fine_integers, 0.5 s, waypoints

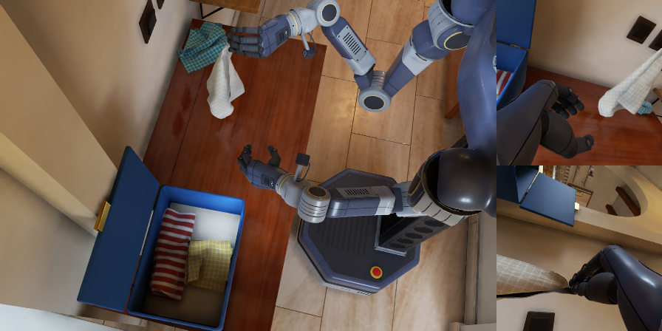R 574 -100 339, 96 8 -26, 1 95 31, 0, tips 14 46 125, 23 52 126, 3 47 125, -12 47 122, -28 49 110. L 459 84 164, 22 -82 -53, -96 -26 0, 42, tips 15 -18 124, 21 -75 125, 4 -76 125, -13 -76 122, -28 -77 109. Base. Camera 401 558 1233, 7 -37 -93, -97 -23 2
57377,-9958,33877,2246,18275,2844,0,1432,4591,12472,2268,5154,12609,255,4673,12535,-1236,4706,12173,-2792,4863,10957,45898,8399,16388,18516,-14147,10222,4188,1487,-1844,12428,2129,-7512,12530,390,-7551,12504,-1257,-7560,12183,-2793,-7742,10898,0,0,0

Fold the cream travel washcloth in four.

57390,-9963,33927,1695,17750,3140,0,1941,7839,10847,1854,3040,11628,462,3751,12058,-1235,4781,12173,-2785,4906,10954,45910,8422,16356,18514,-14144,10225,4188,1497,-1870,12429,2126,-7467,12527,394,-7558,12501,-1254,-7516,12180,-2793,-7710,10897,2,32,1
